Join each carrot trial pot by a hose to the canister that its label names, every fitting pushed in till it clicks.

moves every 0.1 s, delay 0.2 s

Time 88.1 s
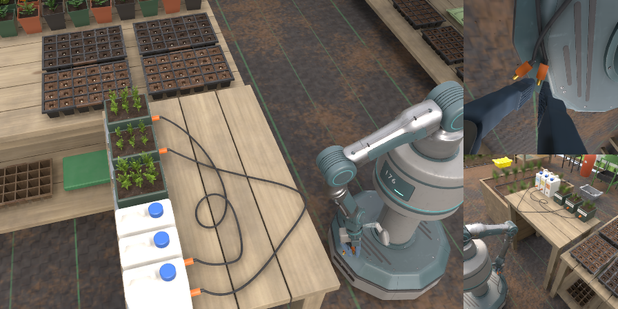C549 R637942487520596482598479497012e590792488

R501503501
R501502501
hold
hold
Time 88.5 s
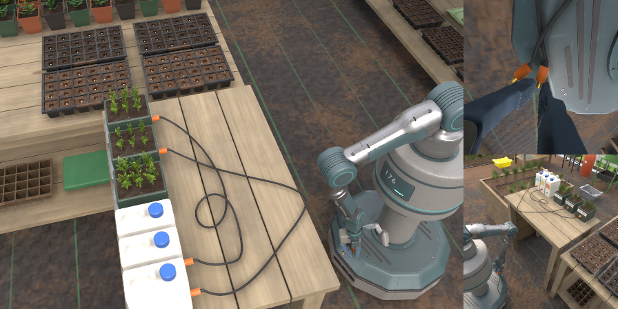C549 R637944487520596482598479497012e591794489

R500499500500500501488
hold
hold
hold
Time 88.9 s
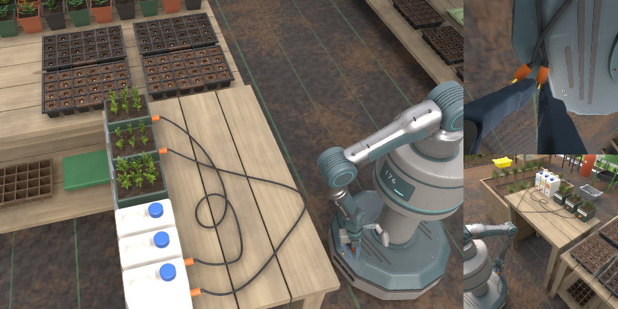C549 R637945487520596482598480497000e591794489

hold
hold
R500494500
R500488500
R500485500
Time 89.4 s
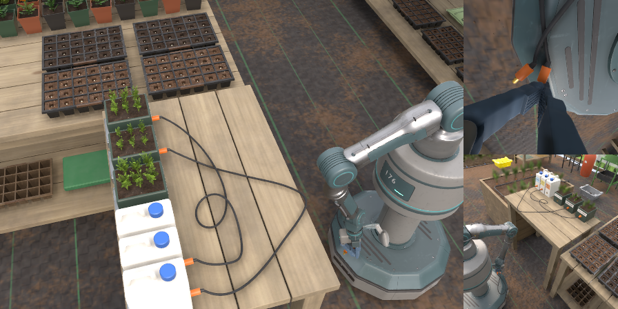C549 R637945487520596482598480497000e591794489

R500486500501501500500
R500490500502509499500
R500495500504518498510
R500498501505524498507
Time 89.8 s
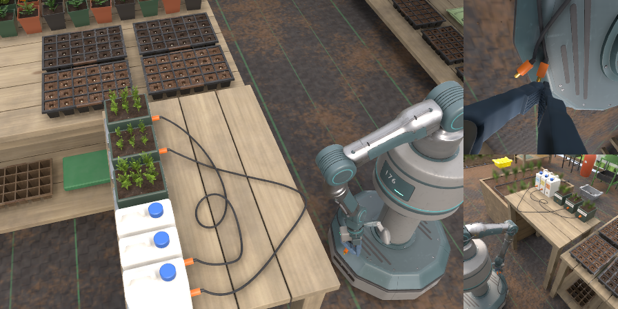C549 R637939487519597482598479494000e589789487

R499499501506528498509
R499498501506532498500
R499498500507534499509
R500498501507536499500
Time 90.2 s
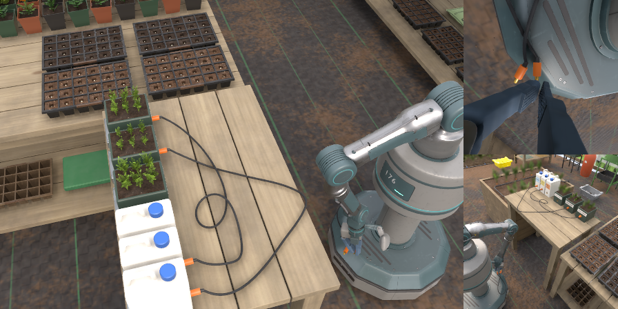C549 R637938488517597483590478462004e589789486

R499498501506539499504
R498498501506541500500
R499499501506542501503
R499499501505542501500
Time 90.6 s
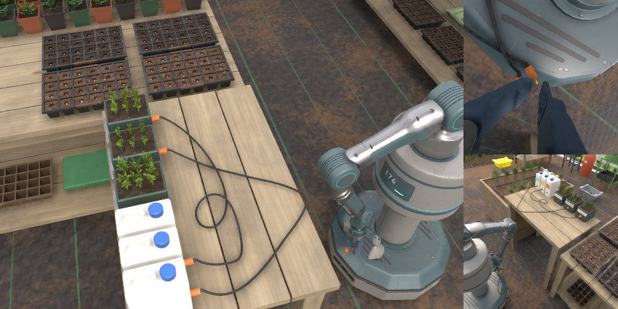C549 R636938488509599486548483414017e591789481

R498499501504543502500
R498499501503543502500
R499499502502543503500
R499500502502543504500
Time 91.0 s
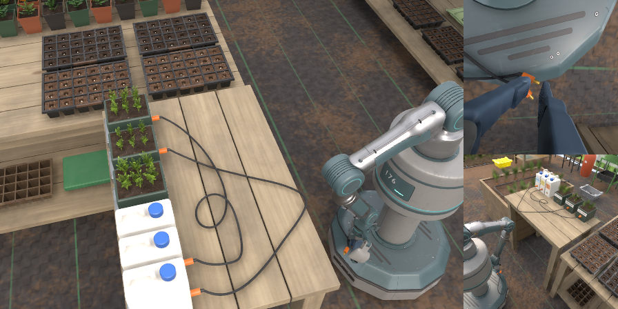C549 R635937489500600490486490402020e595790475

R499500501501542505503
R498500501500540505500
R498500501499538505500
R498500501498536506500
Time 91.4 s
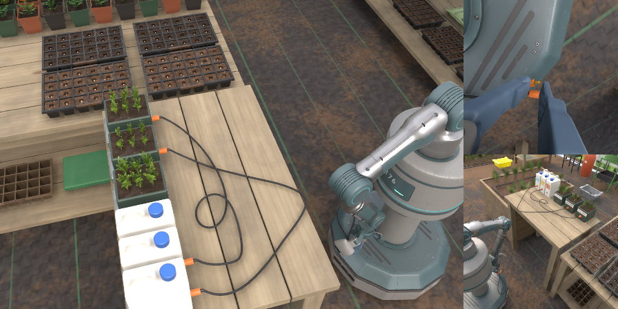C549 R634938489490599495430489430020e601792466

R498500501498534506500
R499501502498531506500
R499501502497528506500
R499500501497524506500
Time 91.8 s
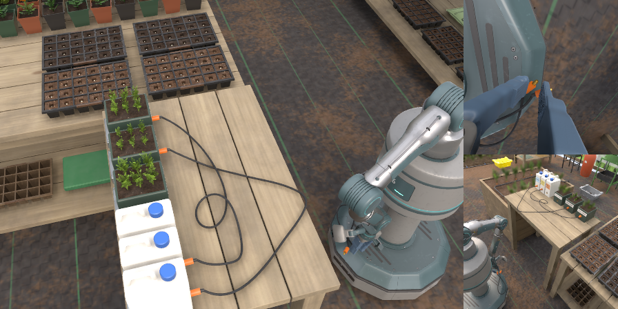C549 R633938490481598499406482471023e606794459

R499499500497520505500
R500499501499511503500
R500499501500503501500
hold
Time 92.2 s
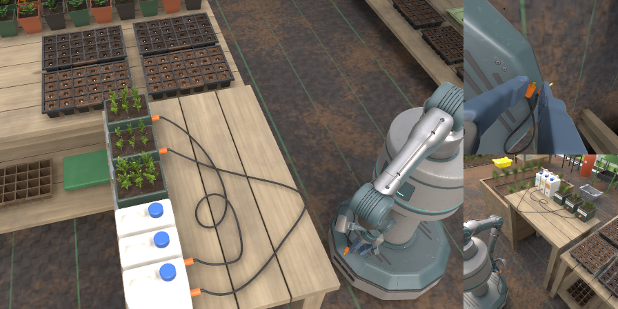C549 R633938490473596503404473510023e615796452

hold
R500502500500500499497
R500504499500500498500
R500505499499500497500
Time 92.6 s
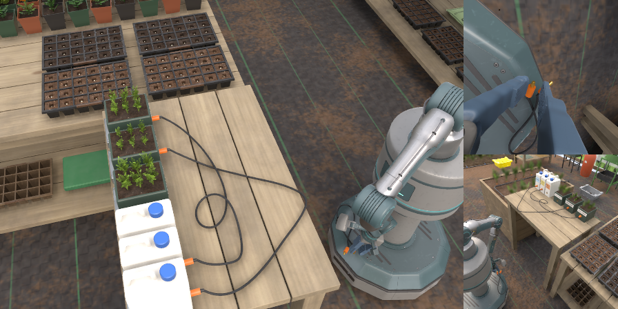C549 R633939490473596504404473511023e614796452

R500505499499500496500
R501506500499500495500
R501506500499501495500
R501506500
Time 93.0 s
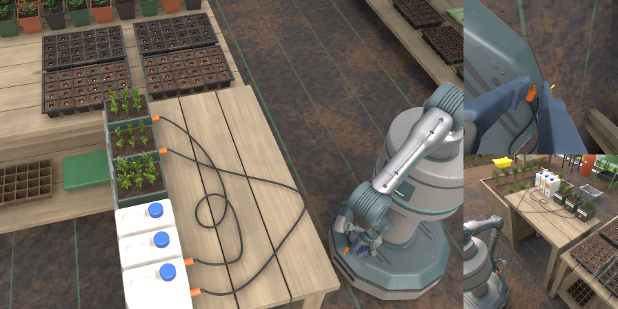C549 R633941490478598503403478511020e612797455

R500506501499500499500
R501505503
R501504504500500500497
R501502504500500500497
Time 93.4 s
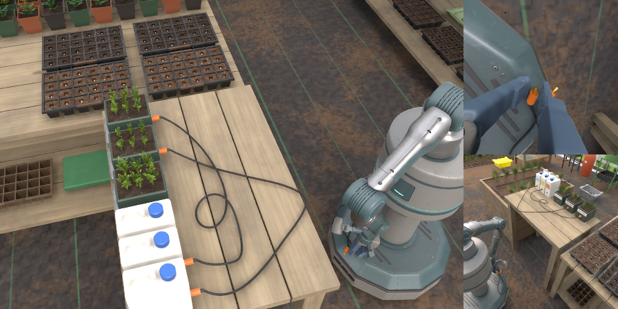C549 R633944490482598502402482512020e609798459

R501500504
R500499503
hold
hold
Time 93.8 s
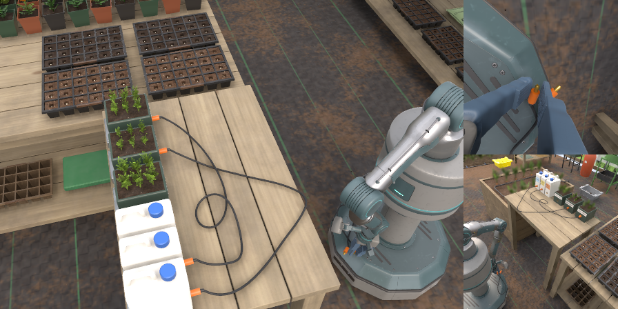C549 R633945492482598502402482512017e608800462

R501499500500500500483
hold
hold
hold
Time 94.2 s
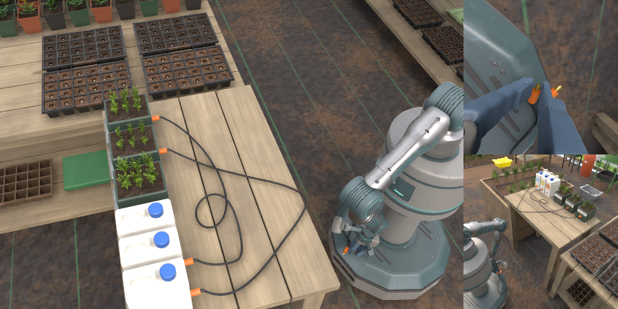C549 R633945492482598502402482512014e608800462

hold
hold
R500498500
R500493500e500493500
R500486500e500486500
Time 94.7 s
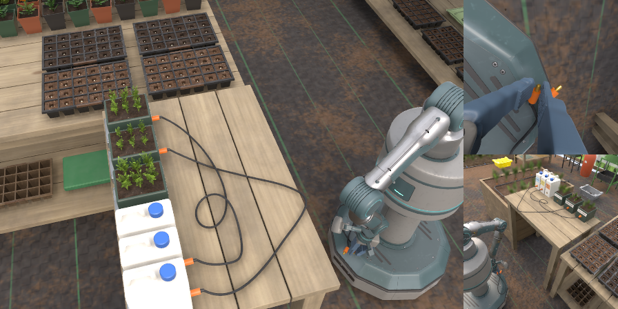C549 R633945492482598502402482512013e608800462

R500480500e500481500
R500475500e499477499
R500473500e498475499
R500477500e499478499
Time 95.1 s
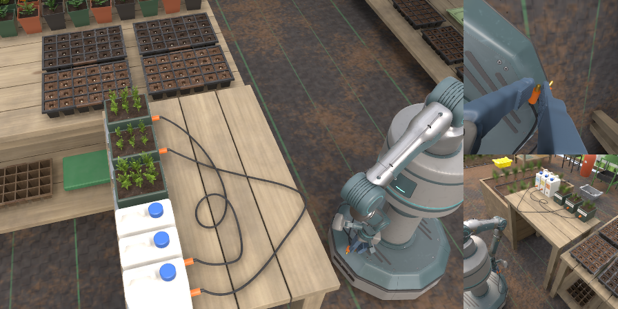C549 R633937492482598502402482512013e607791462

R500479500e500480500
R500479500e500480500
R500479501e500480500
R500480501e500480500
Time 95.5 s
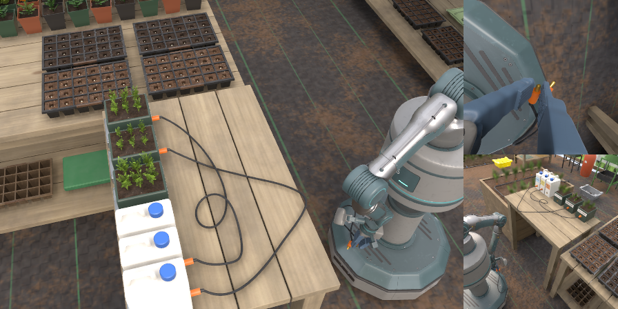C549 R633928492482598502402482512013e607784462

R500479500e500479499
R500480500e501480499
R500479500e501480499
R501479500e500479500
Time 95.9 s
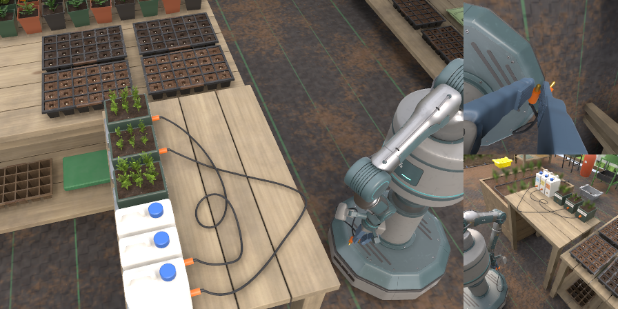C549 R633920492482598502402482512013e607775462

R501480500e501481500
R500485501e502484501
R500492501
hold
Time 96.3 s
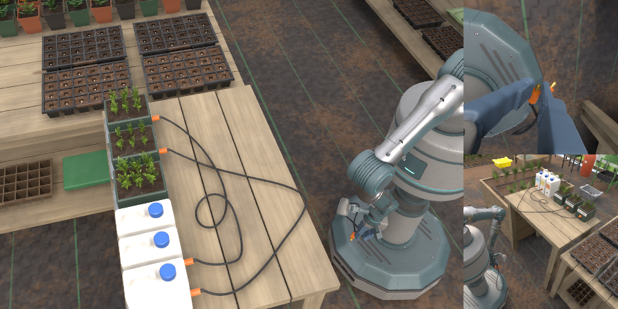C549 R633911492482598502402482512013e607767462

hold
hold
hold
hold
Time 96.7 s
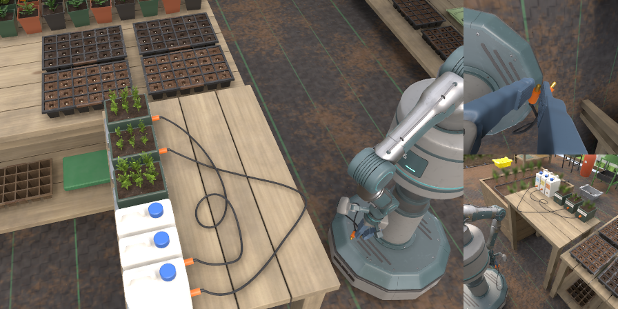C549 R633911492482598502402482512013e608765463

hold
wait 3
R499495499
R497490498
R496486497
